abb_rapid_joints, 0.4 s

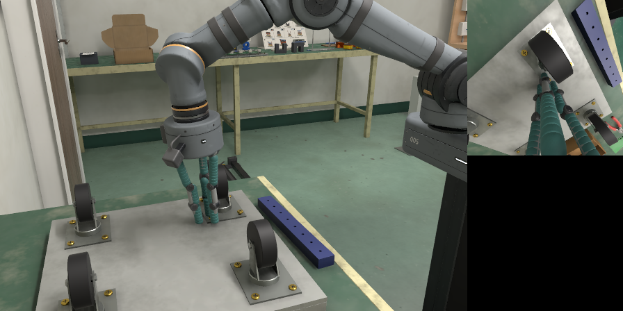R joints -36 52 54 68 -23 75 48, 610 -38 826, -10 -1 -100, -99 -11 10, 20. Torso joints 695. Base. Camera 754 651 1215, -26 -90 -36, -96 29 -2
MoveAbsJ [-35.9,51.8,54.1,67.9,-23.0,74.7,47.7], vmax, fine, tool0;
g_MoveTo 19.6;
Set_torso [695.2];
Set_base [0.0,0.0,0.0];

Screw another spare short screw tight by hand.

MoveAbsJ [-37.8,51.3,49.8,76.8,-23.8,65.1,5.7], vmax, fine, tool0;
g_MoveTo 19.4;
Set_base [0.0,-0.1,0.0];
